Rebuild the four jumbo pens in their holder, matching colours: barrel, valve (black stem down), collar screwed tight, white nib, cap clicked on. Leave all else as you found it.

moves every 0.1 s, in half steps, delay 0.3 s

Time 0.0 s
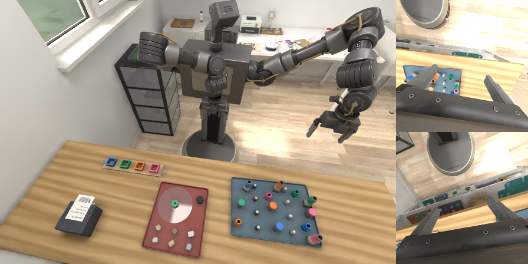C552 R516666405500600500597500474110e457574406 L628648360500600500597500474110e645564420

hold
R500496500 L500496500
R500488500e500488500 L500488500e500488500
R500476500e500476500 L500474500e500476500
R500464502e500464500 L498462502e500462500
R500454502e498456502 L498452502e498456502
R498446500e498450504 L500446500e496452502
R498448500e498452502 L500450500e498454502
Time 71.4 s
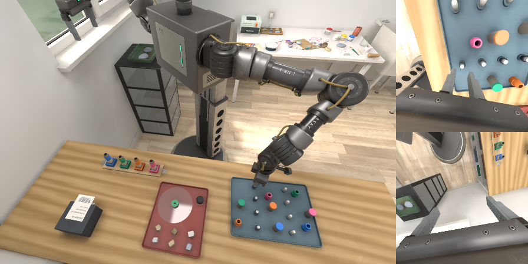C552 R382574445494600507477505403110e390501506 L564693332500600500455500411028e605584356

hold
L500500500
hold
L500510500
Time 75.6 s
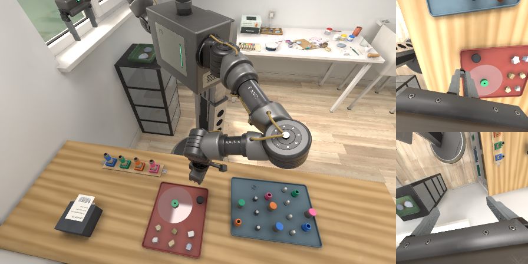C552 R382574445494600507477505403110e390501505 L494680332500600500455500411010e541587308

L401492561e348484507
L399492557e361490517
L396492549
L391492536
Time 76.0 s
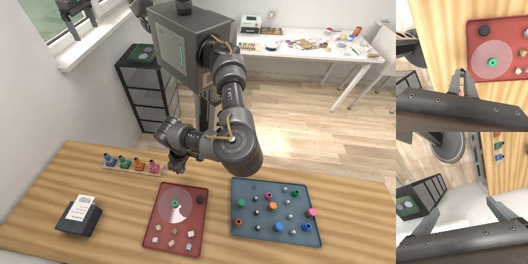C552 R382574445494600507477505403110e390501505 L474679344500600500455500411010e510585307

L388494528500500500500
L385492521e399478541
L383494521e398472547
L383492519e406478552
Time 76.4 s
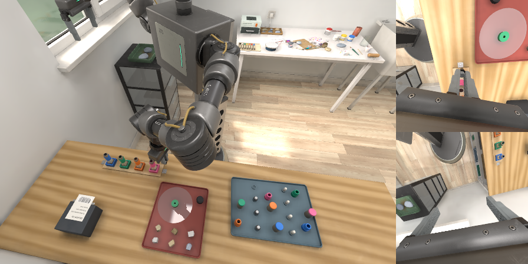C552 R382574445494600507477505403110e390501505 L453677353500600500455500411010e487584313

L385492521e416492551
L385492519e419496555
L385494519e421498560
L385492517e422496568
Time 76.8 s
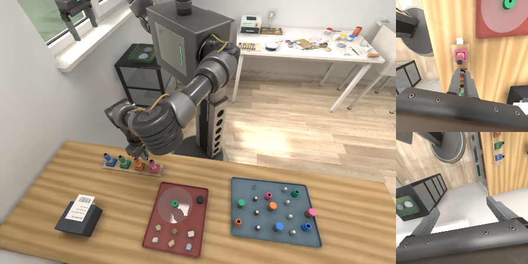C552 R382574445494600507477505403110e390501505 L429676357501600500455500410010e468580323

L385494519
L385492519
L389496520
L399498517
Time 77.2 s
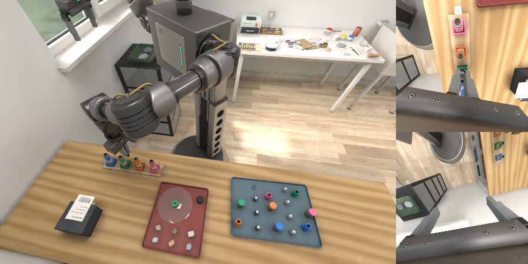C552 R382574445494600507477505403110e389500505 L406674362501600500455501411010e452579336

L420506513
L449516506
L474524501
L492522499
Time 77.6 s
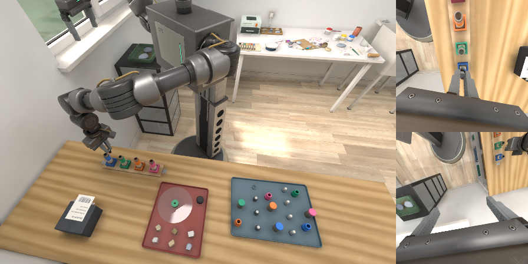C552 R382574445494600507477505403110e389500505 L385674366501600500455501411010e439581354

L498514500
hold
hold
hold
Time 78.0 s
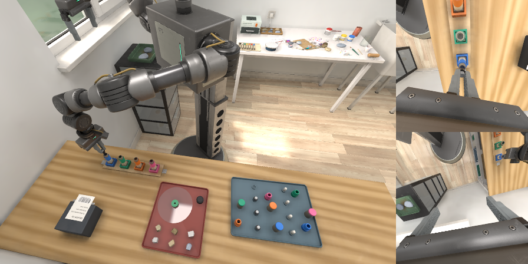C552 R382574445494600507477505403110e389500505 L380678367500600500455500411010e436585359

L502510498
L502522496
L502528496
L500526498
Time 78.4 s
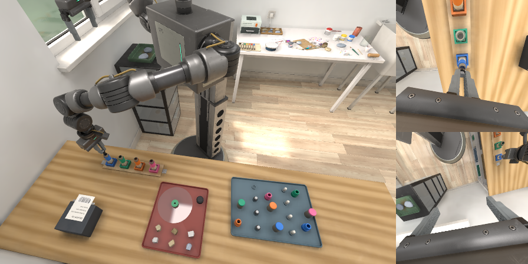C552 R382574445494600506477505403110e389500505 L380678367500600500455500411010e436585359

L500518500
L500512500
hold
hold
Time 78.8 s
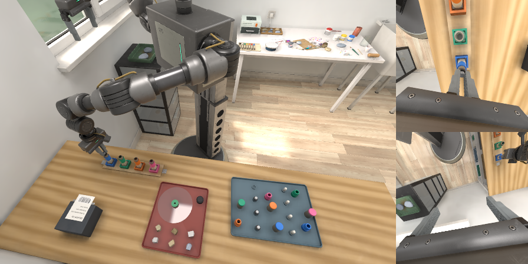C552 R382574445494600507477505403110e389500505 L380683366500600500455500411010e436589361

hold
L500500500500500500518
hold
hold
hold
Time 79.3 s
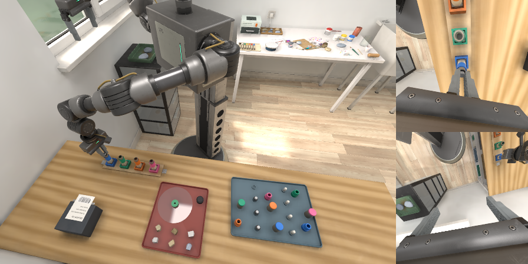C552 R382574445494600507477505403110e389500505 L380684366500600500455500411010e436590361

hold
hold
hold
hold
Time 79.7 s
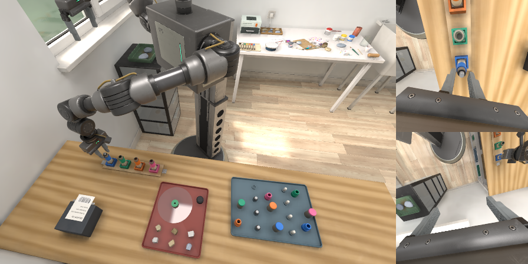C552 R382574445494600507477505403110e389500505 L380684366500600500455500411028e436590361

L502478500
L506460499
L531454491
L562466485e541458422
L591484476e561470402
L610498472
L620506469
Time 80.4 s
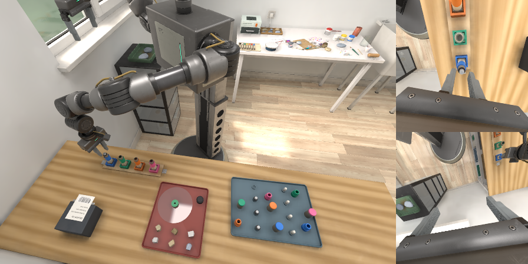C552 R382574446494600506477505403110e389501506 L384678365500600500455500411028e440583352

L622510469
L620510471
L618510471e586500431
L618508471e588498437
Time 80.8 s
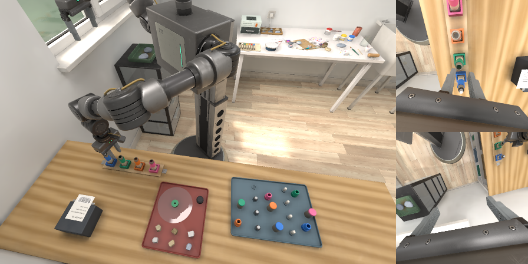C552 R382574445494600507477505403110e390501506 L405677359499600500455499411028e456581332

L620508469e591496442
L620510469
L620508471
L620510471
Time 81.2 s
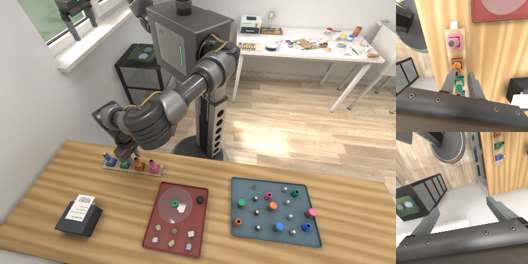C552 R382574445494600506477505403110e390501506 L428679353499600500455500411028e474581319

L618508471
L616510471
L616508469
L617508465e629500482
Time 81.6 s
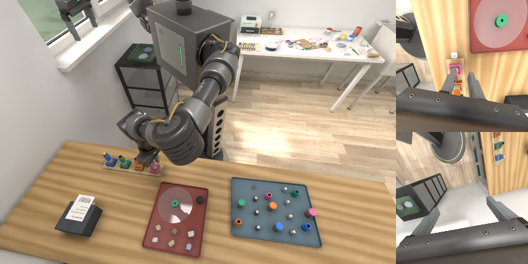C552 R382574445494600507477505403110e390501506 L452681347500600500455500411028e495583310

L615508461e638500491
L615508459e642502504
L616510457e647504514
L615508459e650504527
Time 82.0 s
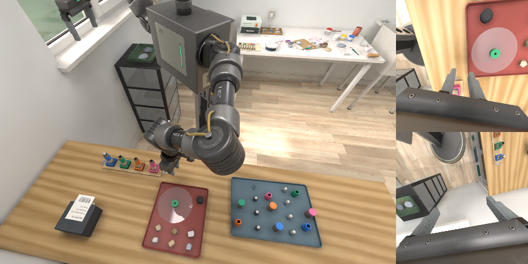C552 R382574445494600507477505403110e390501506 L475682340500600500455500411028e520584306

L615508463
L618508471
L619508479
L620508485
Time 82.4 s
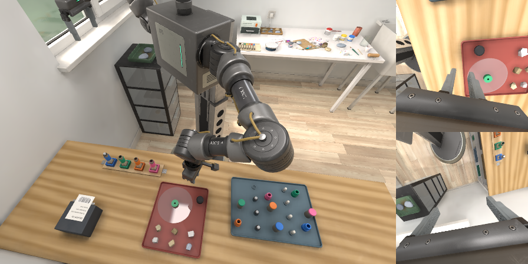C552 R382574445494600507477505403110e390501506 L498684331500600500455500411028e551585311

L620508487
L621508483
L619508479
L618510475
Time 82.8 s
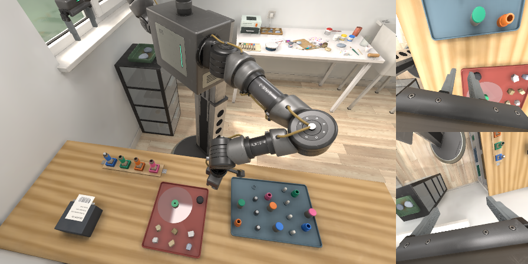C552 R382574445494600507477505403110e390501505 L522686326500600500455500411028e578586325

L616510473
L604512473
L585516477
L556522484
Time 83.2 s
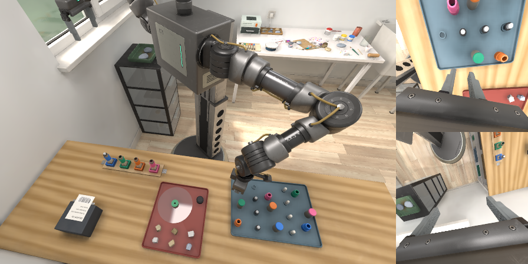C552 R382574445494600506477505403110e390501505 L546688322500600500455500411028e596586342

L529526493
L510522497
L502512500
L498504500
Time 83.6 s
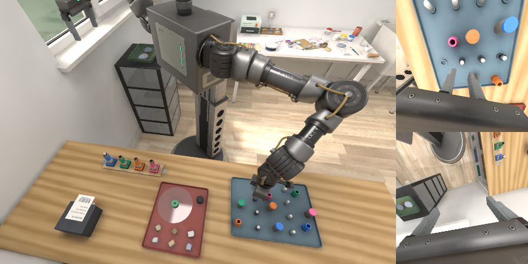C552 R382574445494600506477505403110e390501506 L561691318500600500455500411028e600585347

hold
L500500500
hold
hold
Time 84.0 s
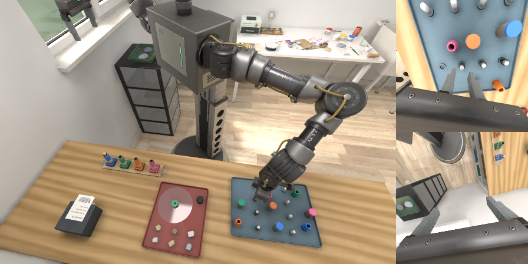C552 R382574445494600507477505403110e390501505 L562694317500600500455500411028e599585346

L500516500
L502534500
L502542500
L500538500e479498471
L500526500e483492476
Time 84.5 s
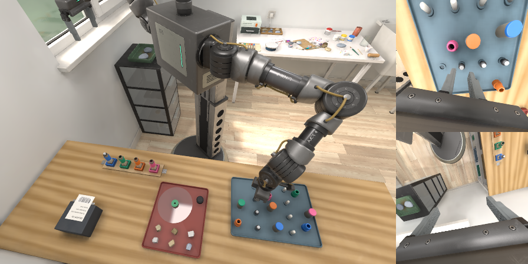C552 R382574445494600506477505403110e390501505 L562696317500600500455500411028e598586345

L500516502e484494480
Le493496491
hold
hold
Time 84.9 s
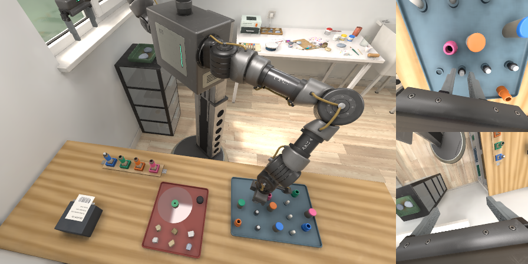C552 R382574445494600507477505403110e390501505 L562702317500600500455500411028e594585340

L500500500500500500479
hold
hold
hold
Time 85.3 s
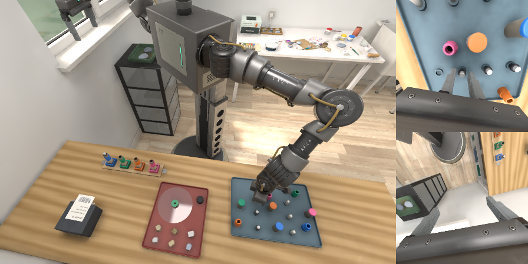C552 R382574445494600507477505403110e390501505 L562703317500600500455500411028e594585339

hold
hold
L500478500
L500454500
L500426500
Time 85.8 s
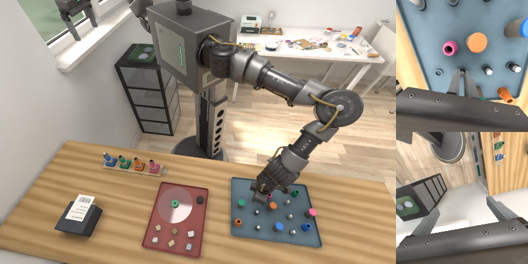C552 R382574445494600507477505403110e390501505 L562703317500600500455500411011e594585339

L496414504
L473422509
L446444516
L415470521e476508465
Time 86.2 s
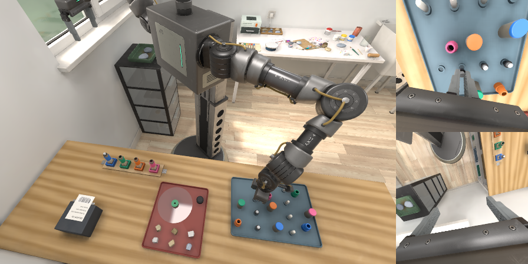C552 R382574445494600507477505403110e390501505 L562693317500600500455500411011e599581346

L395486524e456516441
L386492526e440520427
L382492525
L383492521
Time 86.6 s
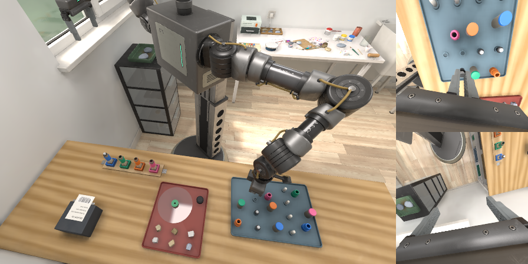C552 R382574445494600507477505403110e390501505 L550683321500600499455500411011e595582341

L382492515
L384494511
L382494511
L383494519
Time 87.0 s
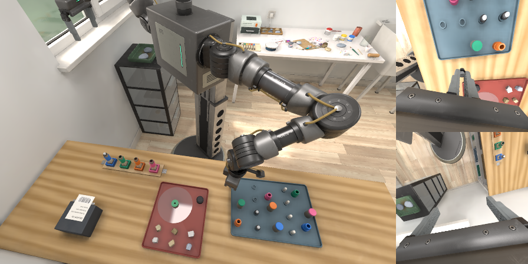C552 R382574445494600507477505403110e390501505 L527681326500600500455500411011e578585325

L384492525
L387492536
L389492542e360494460
L392492548e350482471
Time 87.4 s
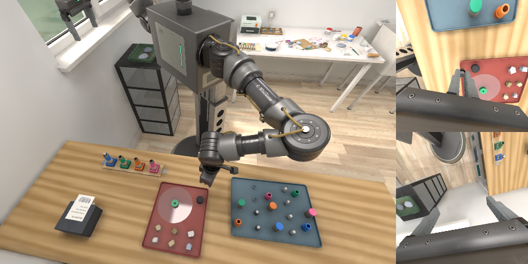C552 R382574445494600507477505403110e390501505 L504680329500600500455500411011e553588312

L394492549e345474485
L392492548e352472493
L391492542
L387492536
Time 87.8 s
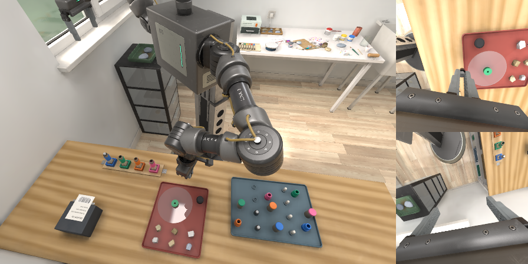C552 R382574445494600507477505403110e390501505 L482678338500600500455500411011e523585306

L388492532
L386492530
L386492530
L386492532e397490541
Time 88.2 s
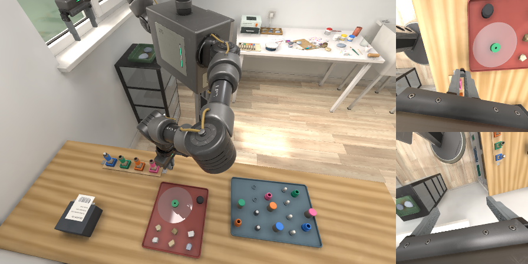C552 R382574445494600507477505403110e390501505 L460677346501600500455500411011e497583309

L388492532
L386492530
L386492530
L388492530e410482564
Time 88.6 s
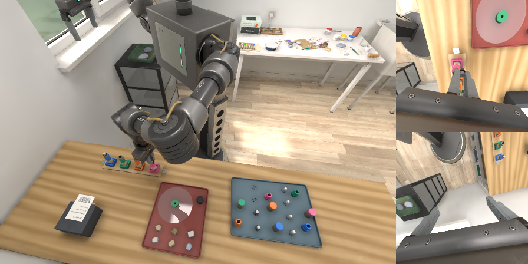C552 R382574445494600507477505403110e390501505 L437676353501600500455500411011e476581318

L390492530e414474567
L403498525e426486564
L419506521e441502556
L448516514
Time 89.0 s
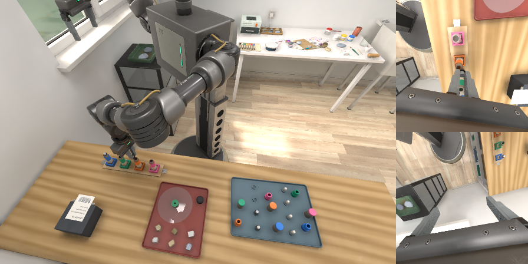C552 R382574445494600507477505403110e390501505 L415674359501600500455501411011e458579330

L473522507
L492520501
L500512498
hold
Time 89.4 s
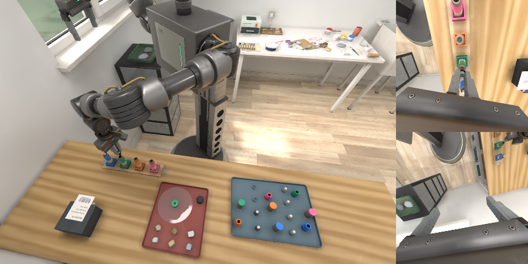C552 R382574446494600506477505403110e390501505 L400676363501600500455500411011e449580339

L502502500
hold
hold
hold
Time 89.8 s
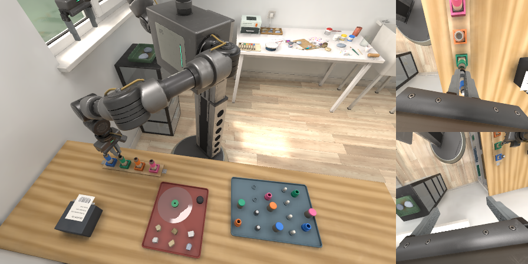C552 R382574445494600507477505403110e390501505 L400678363500600500455500411011e449582339

L500510500
L500520500
L502528502
L500526500
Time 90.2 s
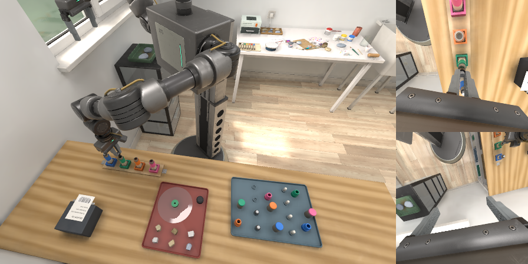C552 R382574445494600507477505403110e390501505 L400679363500600500455500411011e449582340

L500520500
L500512500
L500504500
hold
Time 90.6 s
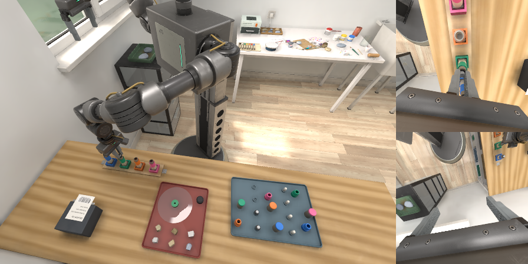C552 R382574445494600507477505403110e390501505 L400684363500600500455500411011e449586340

hold
hold
L500500500500500500517
hold
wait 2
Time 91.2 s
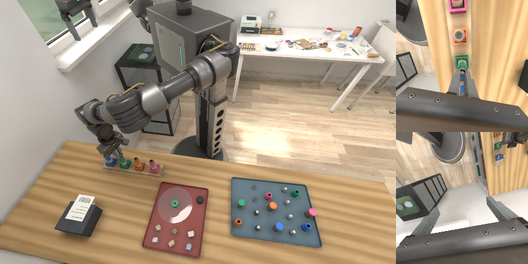C552 R382574445494600507477505403110e390501505 L400684363500600500455500411011e449586340

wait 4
L500480500
L504462498
L525454491
L554466482
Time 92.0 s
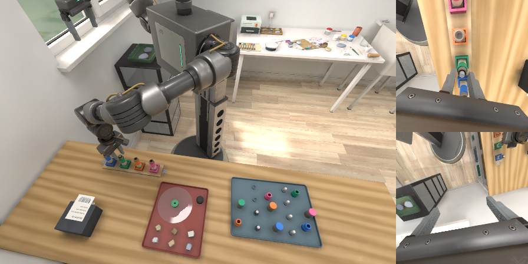C552 R382574445494600507477505403110e390501505 L400684363500600500455500411028e449586340

L584482469e563482437
L603498461e578488430
L613508458e586496431
L613510460e590500436
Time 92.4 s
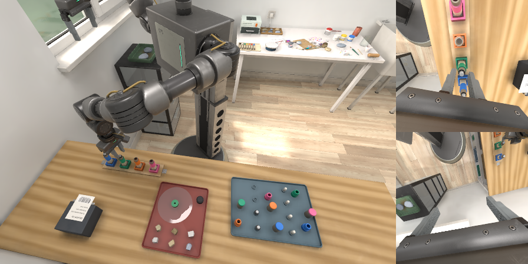C552 R382574446494600506477505403110e390501506 L406676361500600500455500411028e456580332

L613508460e593500442
L613510460e596502448
L611508460e602502451
L611510460e605502457
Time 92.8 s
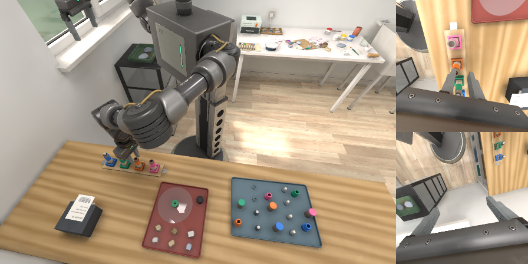C552 R382574445494600507477505403110e390501505 L428678352500600500455500411028e474580319

L611508460
L613510458
L611508460
L613510460
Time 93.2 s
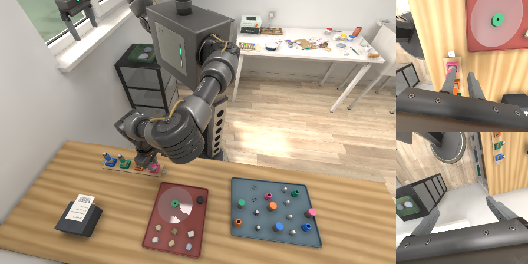C552 R382574445494600506477505403110e390501505 L451680344500600500455500411028e495581310

L611510460
L611510460e629500502
L613510460
L611508462
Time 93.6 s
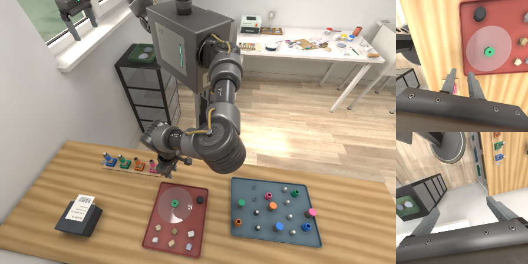C552 R382574445494600506477505403110e390501506 L473681335500600500455500411028e520582306

L611508462e645522536
L611508460e636518545
L613510458
L611510458
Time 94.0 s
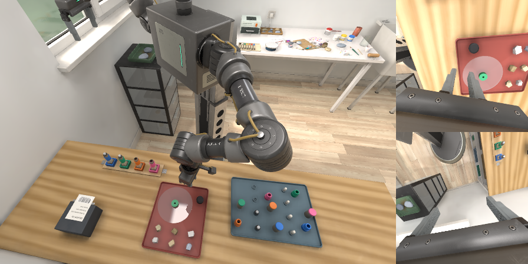C552 R382574445494600507477505403110e390501506 L495683327500600500455500411028e548584310

L611510460
L611508460
L611508460
L611508460
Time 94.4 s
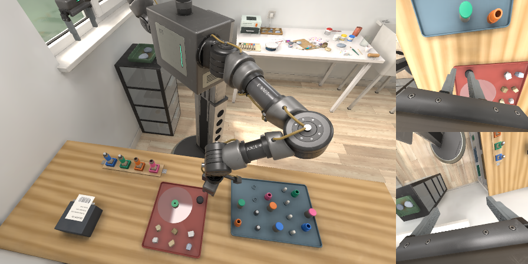C552 R382574445494600507477505403110e390501506 L518685318500600500455500411028e573585321

L611510460e564504561
L607510460
L597514465
L580518471
